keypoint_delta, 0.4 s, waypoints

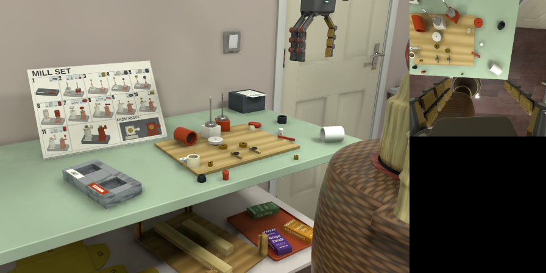R 308 122 1003, 0 100 0, 81 0 59, 128. Camera 1253, -1 33 94, 100 2 0

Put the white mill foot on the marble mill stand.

R410515528545500529454501467
